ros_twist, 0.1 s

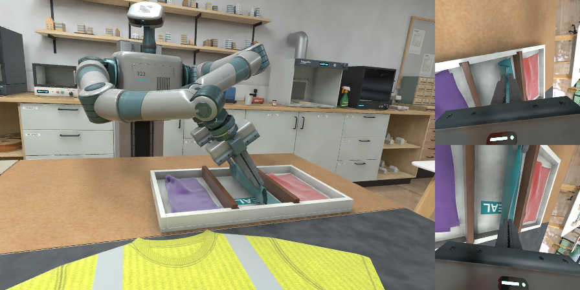R 803 76 80, 13 57 -81, 18 79 59, 2. L 631 114 82, 13 57 -81, 18 79 59, 8. Base. Camera 1335 -382 343, -83 51 -23, 51 86 6

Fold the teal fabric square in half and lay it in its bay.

right_twist: {linear: {x: -0.022, y: -0.085, z: -0.083}, angular: {x: 0.00, y: 0.00, z: 0.00}}
right_gripper: {position: 0.005}
left_twist: {linear: {x: -0.017, y: -0.081, z: -0.084}, angular: {x: 0.00, y: 0.00, z: 0.00}}
left_gripper: {position: 0.006}
cmd_vel: {linear: {x: 0.000, y: 0.000}, angular: {z: 0.00}}
